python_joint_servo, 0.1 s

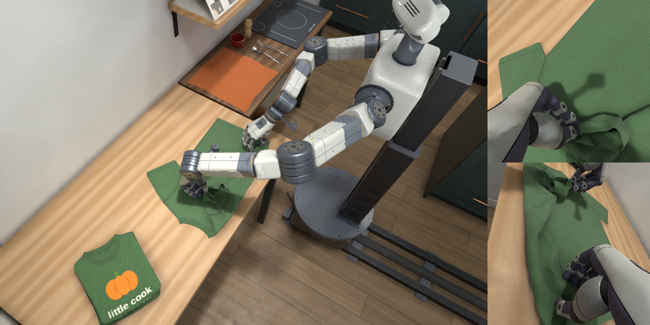R joints 72 -16 -94 80 -134 58 -135, 393 311 819, 1 3 -100, 50 87 3, 31, tips 15 23 125, 21 69 125, 4 68 125, -13 69 121, -28 69 109. L joints -57 107 27 67 126 -61 -31, 447 601 837, -47 -4 -88, -86 22 45, 0, tips 13 -39 125, 22 -49 125, 4 -50 126, -12 -47 122, -28 -49 109. Torso joints 632. Base. Camera 71 1080 1917, 24 -51 -83, -85 -52 7
right.servo_j([1.249, -0.283, -1.649, 1.396, -2.331, 1.013, -2.353])
right.gripper.move(0.031)
right.move_thumb(0.015, 0.023, 0.125)
right.move_index(0.021, 0.069, 0.125)
right.move_middle(0.004, 0.068, 0.125)
right.move_ring(-0.013, 0.069, 0.121)
right.move_little(-0.028, 0.069, 0.109)
left.servo_j([-1.001, 1.875, 0.474, 1.163, 2.193, -1.068, -0.543])
left.gripper.move(0.000)
left.move_thumb(0.013, -0.039, 0.125)
left.move_index(0.022, -0.049, 0.125)
left.move_middle(0.004, -0.050, 0.126)
left.move_ring(-0.012, -0.047, 0.122)
left.move_little(-0.028, -0.049, 0.109)
torso.move(0.632)
base.move(0.000, 0.000, 0.000)

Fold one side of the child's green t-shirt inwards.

right.servo_j([1.248, -0.282, -1.650, 1.395, -2.333, 1.011, -2.352])
right.gripper.move(0.022)
right.move_thumb(0.015, 0.028, 0.125)
right.move_index(0.021, 0.064, 0.125)
right.move_middle(0.004, 0.063, 0.125)
right.move_ring(-0.013, 0.065, 0.121)
right.move_little(-0.028, 0.064, 0.109)
left.servo_j([-1.003, 1.876, 0.475, 1.161, 2.195, -1.068, -0.545])
left.move_thumb(0.019, -0.071, 0.110)
left.move_index(0.019, -0.030, 0.117)
left.move_middle(0.005, -0.041, 0.121)
left.move_little(-0.028, -0.050, 0.109)
